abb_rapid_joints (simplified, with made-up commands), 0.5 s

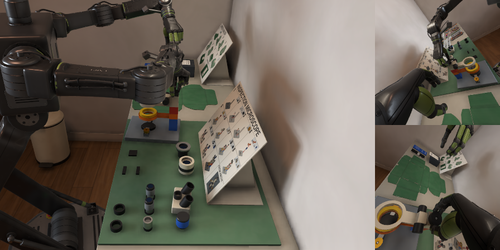R joints 87 18 -92 87 77 -52 18, 527 58 214, 0 0 -100, 59 81 -1, 29, tips 14 24 124, 24 68 125, 6 68 125, -10 40 59, -21 40 54. L joints 87 44 -70 50 123 -92 -76, 569 292 314, 1 -18 -98, -9 98 -18, 51, tips 15 -14 124, 24 -80 125, 6 -80 125, -10 -41 66, -21 -39 59. Torso joints 442. Base. Camera 208 -1028 778, 28 79 -54, 95 -30 6
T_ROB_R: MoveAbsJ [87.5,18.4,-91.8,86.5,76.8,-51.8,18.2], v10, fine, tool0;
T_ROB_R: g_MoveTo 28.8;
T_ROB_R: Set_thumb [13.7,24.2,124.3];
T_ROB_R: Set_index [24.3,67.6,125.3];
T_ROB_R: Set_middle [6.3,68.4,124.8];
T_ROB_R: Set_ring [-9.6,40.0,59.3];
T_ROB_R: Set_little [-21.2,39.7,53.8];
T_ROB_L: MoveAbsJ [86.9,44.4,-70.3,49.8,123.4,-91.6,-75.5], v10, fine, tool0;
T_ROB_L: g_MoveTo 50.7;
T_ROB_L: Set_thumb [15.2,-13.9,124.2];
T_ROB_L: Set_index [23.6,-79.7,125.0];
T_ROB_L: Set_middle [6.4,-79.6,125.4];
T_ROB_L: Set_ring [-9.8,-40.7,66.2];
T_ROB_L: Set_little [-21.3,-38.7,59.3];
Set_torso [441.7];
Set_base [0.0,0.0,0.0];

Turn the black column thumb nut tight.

T_ROB_R: MoveAbsJ [88.7,8.0,-93.7,89.4,51.9,-82.3,85.6], v100, fine, tool0;
T_ROB_R: g_MoveTo 12.9;
T_ROB_R: Set_thumb [17.4,49.1,116.1];
T_ROB_R: Set_index [22.1,53.8,121.4];
T_ROB_R: Set_middle [5.5,57.8,121.0];
T_ROB_R: Set_ring [-10.1,41.4,56.7];
T_ROB_R: Set_little [-21.1,40.6,51.9];
T_ROB_L: MoveAbsJ [86.8,44.4,-70.3,50.0,123.4,-91.5,-75.4], v10, fine, tool0;
T_ROB_L: g_MoveTo 50.8;
T_ROB_L: Set_thumb [15.2,-14.0,124.3];
T_ROB_L: Set_index [23.7,-79.5,125.0];
T_ROB_L: Set_middle [6.4,-79.3,125.4];
T_ROB_L: Set_ring [-9.8,-40.7,66.4];
T_ROB_L: Set_little [-20.6,-38.8,58.9];
